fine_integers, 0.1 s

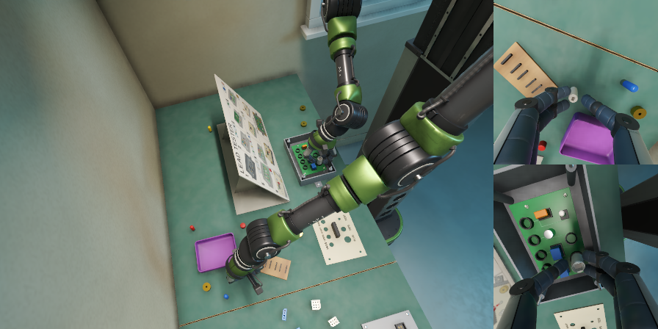R 220 -45 53, -4 1 -100, -95 30 4, 20, tips 0 -20 145, 12 18 146, -12 18 146. L 607 208 40, 0 0 -100, 99 12 0, 15, tips 0 17 145, 12 -16 147, -12 -16 147. Base. Camera 592 390 926, -12 -51 -85, -92 38 -9
21972,-4471,5302,18377,-25077,-477,2038,0,-1951,14549,1151,1789,14617,-1152,1805,14647,60742,20808,3993,-20824,-23501,-6,1513,0,1657,14546,1151,-1559,14681,-1152,-1574,14653,0,0,0

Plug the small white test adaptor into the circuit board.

21953,-4455,5277,18382,-25079,-479,2010,0,-1970,14598,1151,1762,14610,-1151,1799,14641,60708,20810,3429,-20865,-23484,-19,1538,0,1670,14586,1152,-1599,14694,-1152,-1581,14722,11,9,1
